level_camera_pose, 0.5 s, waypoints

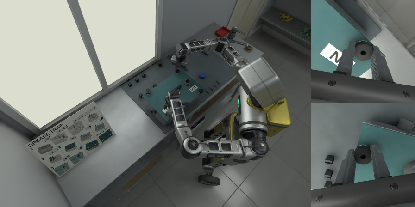R 174 1035 891, 0 100 0, 93 0 -37, 26. L 106 1037 538, 0 100 0, -30 0 -95, 27. Base. Camera 1219, 1 86 51, 100 -1 0
R543759473500600500593500463026 L527759385500600500470500405027 B500500500

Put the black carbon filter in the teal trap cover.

R543756473500600500593500463042 L527756384500600500469500405042
